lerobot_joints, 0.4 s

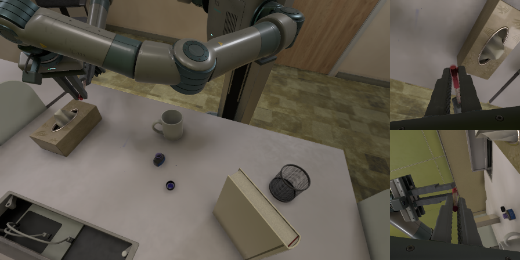R joints 97 39 -127 94 62 37 140, 713 -45 997, 34 94 0, -38 14 -91, 9. L joints 90 13 -71 53 96 -98 113, 747 45 1007, -11 -30 -95, 94 -33 0, 14. Torso joints 646. Camera 718 626 1406, -39 -51 -76, -83 56 6
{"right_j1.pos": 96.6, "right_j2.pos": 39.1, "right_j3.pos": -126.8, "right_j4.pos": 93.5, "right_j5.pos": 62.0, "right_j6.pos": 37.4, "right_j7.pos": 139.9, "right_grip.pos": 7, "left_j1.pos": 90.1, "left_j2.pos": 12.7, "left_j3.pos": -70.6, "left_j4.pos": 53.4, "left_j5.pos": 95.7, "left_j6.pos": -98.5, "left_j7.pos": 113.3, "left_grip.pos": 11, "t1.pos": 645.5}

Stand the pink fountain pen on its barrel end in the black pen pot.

{"right_j1.pos": 96.4, "right_j2.pos": 38.5, "right_j3.pos": -126.1, "right_j4.pos": 93.4, "right_j5.pos": 62.8, "right_j6.pos": 36.6, "right_j7.pos": 139.3, "right_grip.pos": 0, "left_j1.pos": 89.9, "left_j2.pos": 13.1, "left_j3.pos": -70.0, "left_j4.pos": 52.2, "left_j5.pos": 96.3, "left_j6.pos": -99.0, "left_j7.pos": 111.3, "left_grip.pos": 0, "t1.pos": 645.5}
